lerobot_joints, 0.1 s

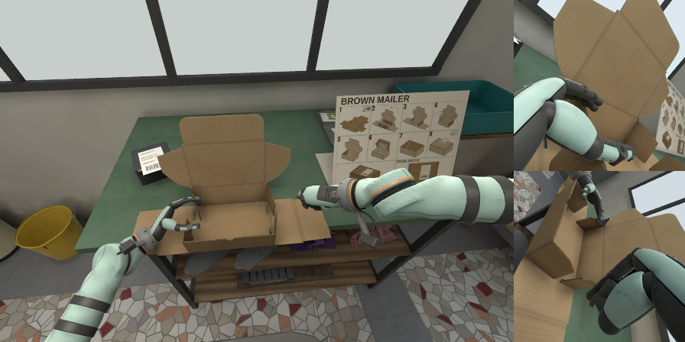R joints 56 81 -67 136 54 -39 27, 408 -169 973, 38 0 -93, 39 91 16, 0, tips 18 37 68, 14 40 105, 5 36 63. L joints 6 24 -13 98 124 -42 6, 446 107 922, 1 -100 -4, -99 -1 -11, 63, tips 19 -3 105, 18 -79 106, 7 -78 106. Torso joints 283. Base. Head -6 41. Camera 117 -11 1413, 69 -8 -72, -11 -99 1
{"right_j1.pos": 56.4, "right_j2.pos": 81.3, "right_j3.pos": -67.4, "right_j4.pos": 135.6, "right_j5.pos": 53.5, "right_j6.pos": -38.9, "right_j7.pos": 26.9, "right_grip.pos": 0, "right_thumb_x.pos": 18.1, "right_thumb_y.pos": 37.0, "right_thumb_z.pos": 67.6, "right_index_x.pos": 14.4, "right_index_y.pos": 40.5, "right_index_z.pos": 104.7, "right_middle_x.pos": 5.3, "right_middle_y.pos": 36.2, "right_middle_z.pos": 62.6, "left_j1.pos": 5.6, "left_j2.pos": 23.6, "left_j3.pos": -12.8, "left_j4.pos": 97.5, "left_j5.pos": 124.1, "left_j6.pos": -42.0, "left_j7.pos": 5.5, "left_grip.pos": 78, "left_thumb_x.pos": 18.7, "left_thumb_y.pos": -3.2, "left_thumb_z.pos": 105.1, "left_index_x.pos": 17.9, "left_index_y.pos": -79.2, "left_index_z.pos": 105.5, "left_middle_x.pos": 7.4, "left_middle_y.pos": -77.9, "left_middle_z.pos": 105.8, "t1.pos": 283.2, "forward.pos": 0.0, "left.pos": 0.0, "turn_left.pos": 0.0, "pan.pos": -6.2, "tilt.pos": 41.4}

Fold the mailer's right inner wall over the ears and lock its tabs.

{"right_j1.pos": 53.7, "right_j2.pos": 87.3, "right_j3.pos": -67.4, "right_j4.pos": 137.1, "right_j5.pos": 50.0, "right_j6.pos": -33.6, "right_j7.pos": 21.0, "right_grip.pos": 0, "right_thumb_x.pos": 17.9, "right_thumb_y.pos": 36.7, "right_thumb_z.pos": 67.0, "right_index_x.pos": 14.4, "right_index_y.pos": 40.4, "right_index_z.pos": 104.7, "right_middle_x.pos": 6.1, "right_middle_y.pos": 35.5, "right_middle_z.pos": 62.2, "left_j1.pos": 5.5, "left_j2.pos": 22.9, "left_j3.pos": -12.5, "left_j4.pos": 96.4, "left_j5.pos": 124.9, "left_j6.pos": -42.7, "left_j7.pos": 4.8, "left_grip.pos": 83, "left_thumb_x.pos": 13.2, "left_thumb_y.pos": -0.8, "left_thumb_z.pos": 104.7, "left_index_x.pos": 17.6, "left_index_y.pos": -79.4, "left_index_z.pos": 105.5, "left_middle_x.pos": 3.8, "left_middle_y.pos": -79.8, "left_middle_z.pos": 105.7, "t1.pos": 282.8, "forward.pos": 0.0, "left.pos": -0.1, "turn_left.pos": 0.0, "pan.pos": -6.2, "tilt.pos": 41.4}
